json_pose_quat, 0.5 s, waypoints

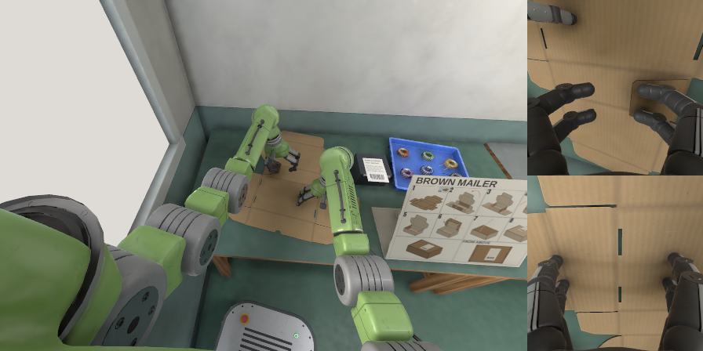R 546 -76 795, 0 0 -100, 0 100 0, 126, tips 19 -74 147, 18 74 146, -18 74 147, -18 -74 147. L 659 81 822, 0 -34 -94, 0 94 -34, 47, tips 18 32 132, 18 -31 130, -18 -31 130, -18 32 131. Base. Camera 101 20 1522, 57 16 -80, 26 -96 0
{"right": {"position": [0.546, -0.076, 0.795], "rotation": [0.002, 0.000, 1.000, -0.001], "gripper": 0.126, "thumb": [0.019, -0.074, 0.147], "index": [0.018, 0.074, 0.146], "middle": [-0.018, 0.074, 0.147], "ring": [-0.018, -0.074, 0.147]}, "left": {"position": [0.659, 0.081, 0.822], "rotation": [0.000, 0.000, 0.985, -0.172], "gripper": 0.047, "thumb": [0.018, 0.032, 0.132], "index": [0.018, -0.031, 0.130], "middle": [-0.018, -0.031, 0.130], "ring": [-0.018, 0.032, 0.131]}, "base": [0.000, 0.000, 0.000]}

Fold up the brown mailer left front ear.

{"right": {"position": [0.543, -0.076, 0.781], "rotation": [-0.001, 0.000, 1.000, 0.000], "gripper": 0.118, "thumb": [0.018, -0.065, 0.149], "index": [0.018, 0.066, 0.149], "middle": [-0.018, 0.070, 0.148], "ring": [-0.018, -0.070, 0.148]}, "left": {"position": [0.645, 0.133, 0.882], "rotation": [-0.001, 0.001, 0.985, -0.174], "thumb": [0.018, 0.031, 0.131], "ring": [-0.018, 0.031, 0.130]}}
